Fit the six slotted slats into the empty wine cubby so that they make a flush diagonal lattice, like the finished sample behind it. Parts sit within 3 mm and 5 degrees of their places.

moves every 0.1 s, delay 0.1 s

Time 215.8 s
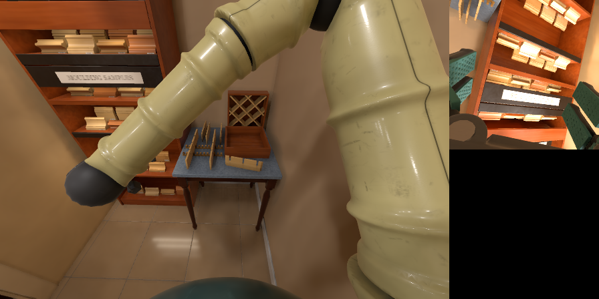C537 R421580345468541585406496466112e534487321 E498537

hold
R500498500
R500494500e500494500
R500488499e499488500
R500483499e499482500
R500479499e501480500
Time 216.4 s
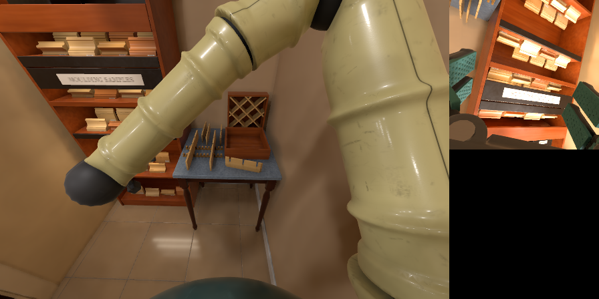C537 R421579345468541585406496466112e535487321 E498537

R500474500e503477499
R500474500e502477499
R499477500e500478500
R499478500e500479500
R500480500e500479500
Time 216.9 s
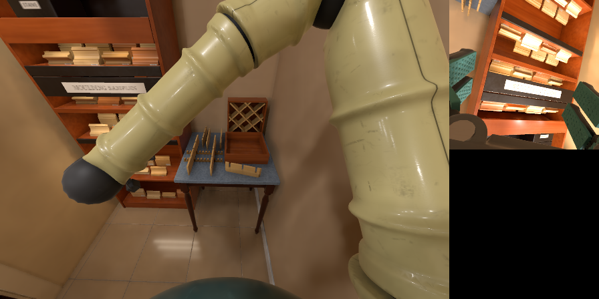C537 R421578345468541585406496466112e535487320 E498537

R500480500e499479500
R500479500e499479500
R500479500e500479500
R500479500e500479500
R500479500e500479500
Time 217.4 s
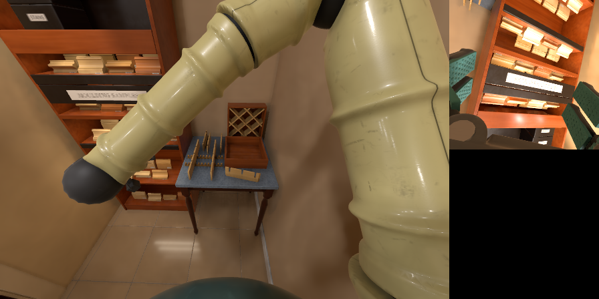C537 R421578345468541585406496466112e535488320 E498537

R500479500e500479500
R500479499e500480500
R499479499e500480500
R499481500e499480500
R500481500e499480500
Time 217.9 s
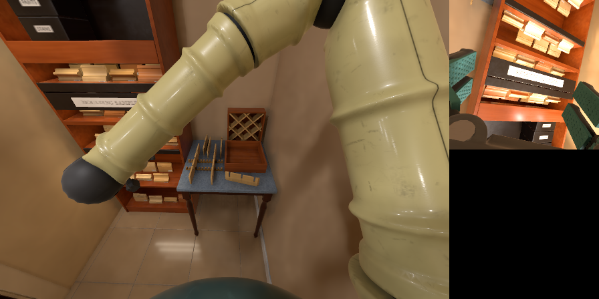C537 R421578345468541585406496466112e535486320 E498537

R500483500e499481501
R500487500e497484502
R500494500e497491502
hold
hold
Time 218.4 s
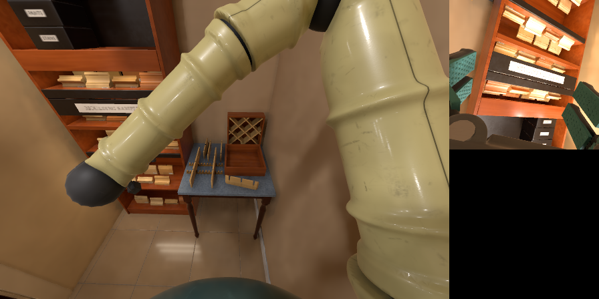C537 R421580345468541585406497466112e534487321 E498537

hold
hold
hold
B501500502
B504500506
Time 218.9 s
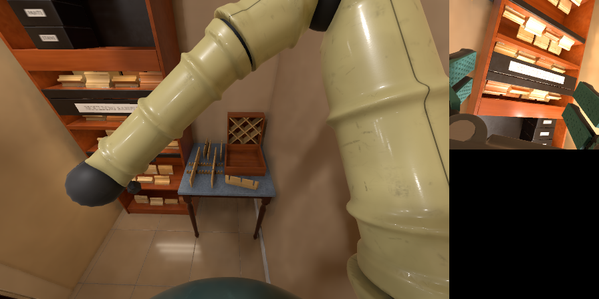C537 R421580345468541585406496466112e534487321 E498537

B508500512
B511500518
B515500525
R499500500 B519501531
B523501537
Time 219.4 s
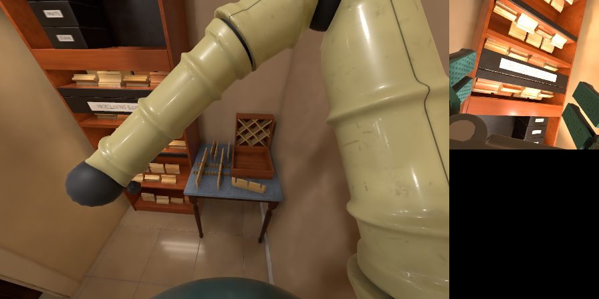C537 R421580345468541585406496466112e536487320 E498537

R498500500 B527501541
B530501546
B533502552
B536502557
B539502560
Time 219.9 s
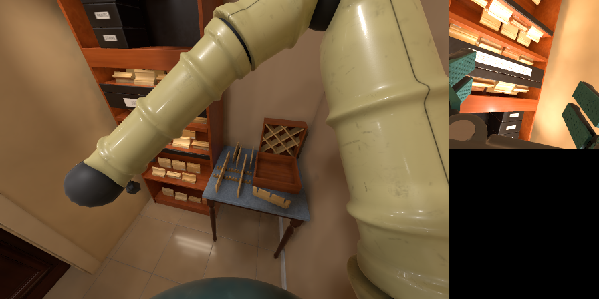C537 R420580344468541585406496466112e534487321 E498537

B542502565
B544503570
B547503574
B549503575
R498500500 B550504578
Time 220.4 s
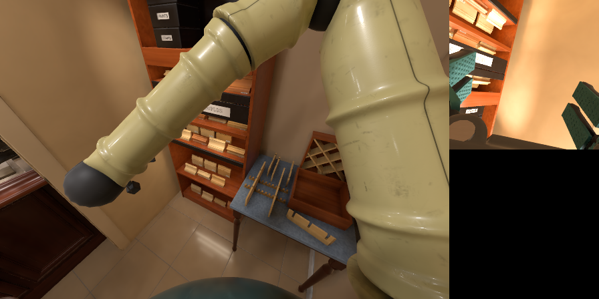C537 R420580344468541585406496466112e534487321 E498537

B551504581
B552504580
B553504582
B554504584
B554505585
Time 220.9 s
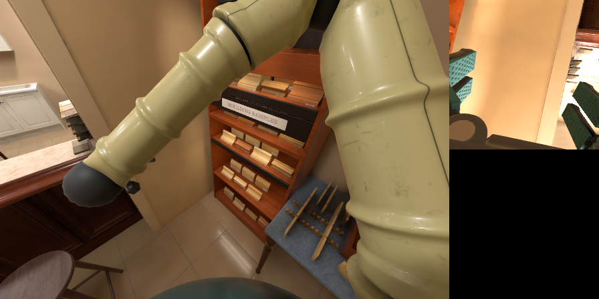C537 R420579344468541585406496466112e533487321 E498537

B554505585
B554505582
B553505582
B552504580
R499500499 B551504578
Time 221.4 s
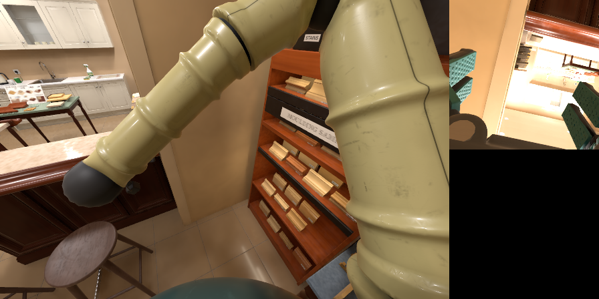C537 R420580344468541585406496466112e534487321 E498537

B550504578
B548504575
B546504571
B544504567
B541503563
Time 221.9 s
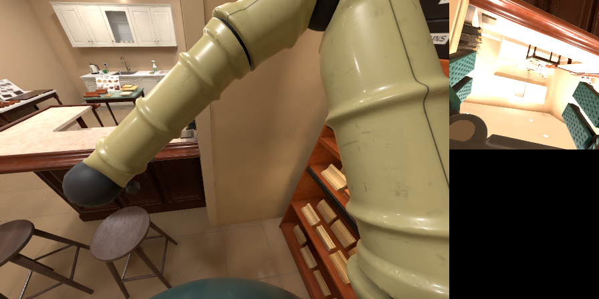C537 R420580344468541585406496466112e534487320 E498537

B538503559
B535503555
R500499499 B533503549
B530502542
B526502536
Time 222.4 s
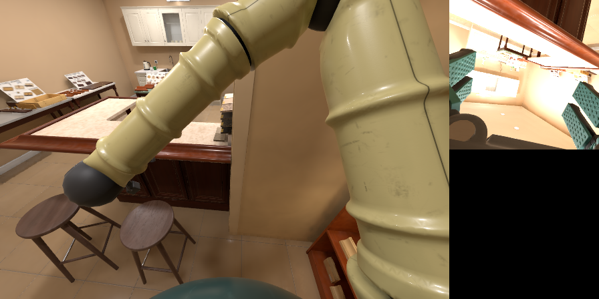C537 R420580344468541585406497467112e534487320 E498537

B522502532
B519501526
R500500499 B515501519
B511501515
R502499499 B507501511
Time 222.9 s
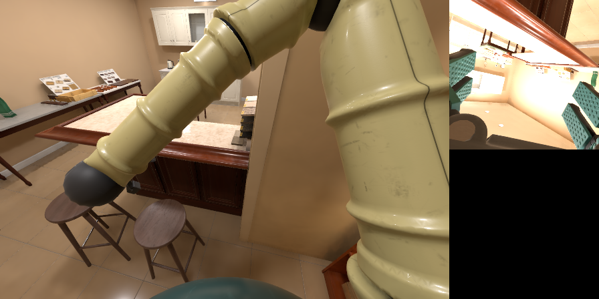C537 R420580345468541585406497466112e534487320 E498537

hold
B501501501
B500501496
B500501490
B500501484
